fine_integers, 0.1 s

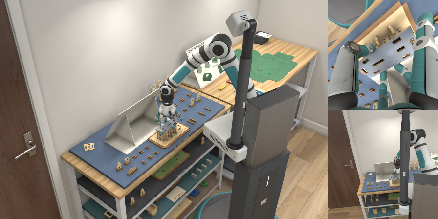R 408 290 103, -2 1 -100, 96 29 -1, 57, tips 0 -39 147, 100 -32 140, 20 28 146, -21 28 145, -94 -30 144. Base. Camera -1073 1237 1461, 69 -43 -58, -54 -84 -1
40785,28961,10298,-18560,-25053,-5,5697,0,-3943,14663,9965,-3222,14024,2015,2829,14584,-2096,2839,14542,-9370,-3016,14368,0,0,0

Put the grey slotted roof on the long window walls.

40771,28979,10186,-18501,-25096,12,4245,0,-1530,13657,9961,-3216,14051,2064,932,13984,-2240,1144,14042,-9350,-3005,14381,3,-4,0
